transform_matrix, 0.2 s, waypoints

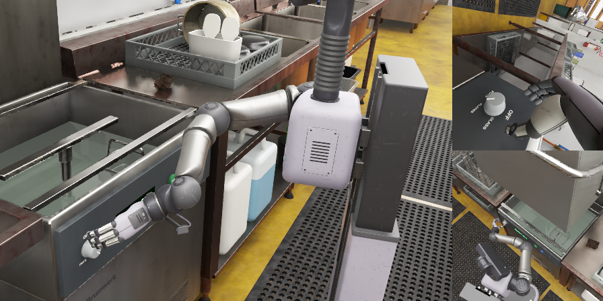R 484 294 145, 83 -22 -52, 24 97 -2, 58, tips 13 4 104, 18 75 106, 3 75 105, -10 75 102. Camera 92 1183 828, 14 -89 -44, -98 -19 7
matrix: -0.505 0.243 0.828 0.484 0.107 0.970 -0.220 0.294 -0.856 -0.022 -0.516 0.145; gripper: 0.058; thumb: 0.013 0.004 0.104; index: 0.018 0.075 0.106; middle: 0.003 0.075 0.105; ring: -0.010 0.075 0.102

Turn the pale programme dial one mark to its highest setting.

matrix: -0.506 0.243 0.828 0.484 0.108 0.970 -0.219 0.294 -0.856 -0.022 -0.517 0.108; gripper: 0.057; thumb: 0.012 0.005 0.105
